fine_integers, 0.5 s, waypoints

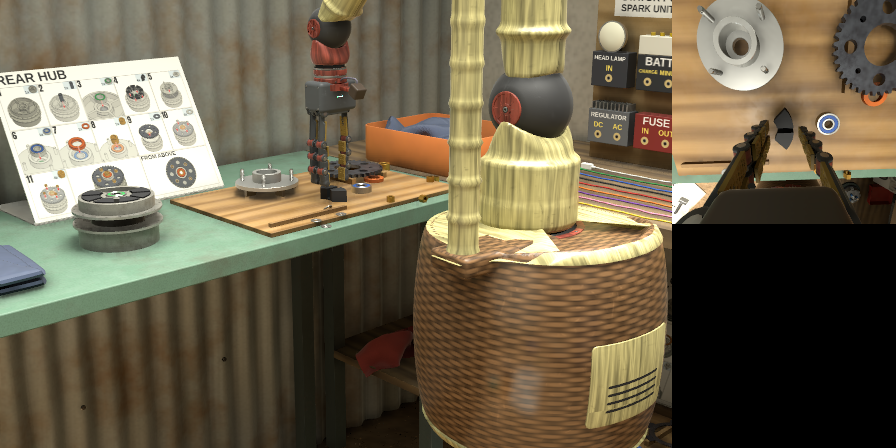R 496 56 903, -1 0 -100, 11 -99 0, 47. Base. Camera -975 1071 1306, 79 -55 -27, -57 -82 -1
49615,5640,90276,-31351,-1802,82,4676,0,0,0

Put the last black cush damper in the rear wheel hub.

49466,5611,88668,-31412,-1797,133,4676,-21,5,1
